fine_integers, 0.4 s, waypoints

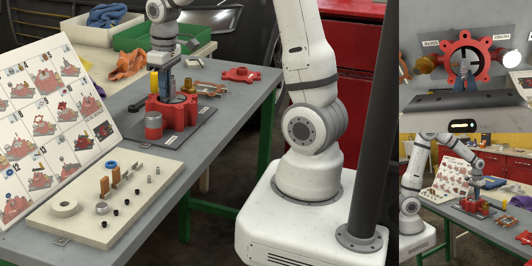R 485 -120 70, 0 0 -100, -1 100 0, 7. Camera -94 989 558, 35 -83 -44, -92 -40 1
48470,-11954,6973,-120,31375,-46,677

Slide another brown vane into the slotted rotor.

48477,-11969,7051,-115,31329,61,2177
